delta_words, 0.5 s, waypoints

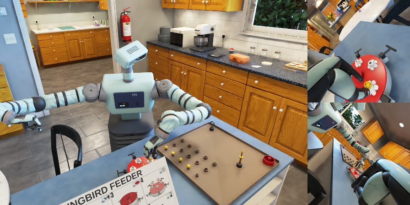R -536 551 815, 42 90 4, 90 -43 9, 0, tips 18 37 67, 15 40 105, 5 37 63. L -22 679 778, -3 100 1, 81 2 58, 9, tips 12 -23 105, 13 -53 106, 6 -37 56. Base. Camera 752, 0 45 89, 100 1 0

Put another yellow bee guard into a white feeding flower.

R away 1t501500500i500500500m500500500 L right 32 up 17 near 2 ccw 17 open 5t500503500i499494500m499502505 B500500500
